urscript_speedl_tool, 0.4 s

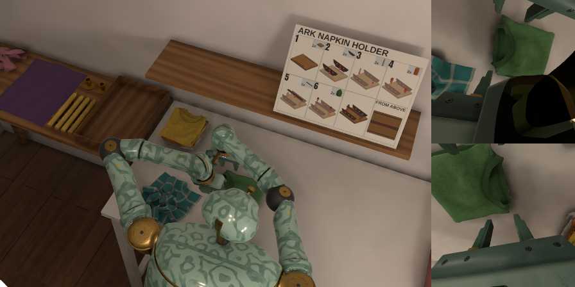R 60 1573 1149, 13 98 14, -92 7 39, 45. L 11 1573 1033, 30 94 14, 88 -21 -42, 45. Base. Camera 1648, 0 78 62, 100 -1 0

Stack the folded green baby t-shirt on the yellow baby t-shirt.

speedl(in_tool([0.004, -0.009, 0.032, 0.10, -0.01, 0.01]), a=5) # right
rq_move(116) # right
speedl(in_tool([-0.008, 0.011, 0.031, -0.01, -0.05, -0.01]), a=5) # left
rq_move(121) # left
set_base([0.000, 0.000, 0.000])
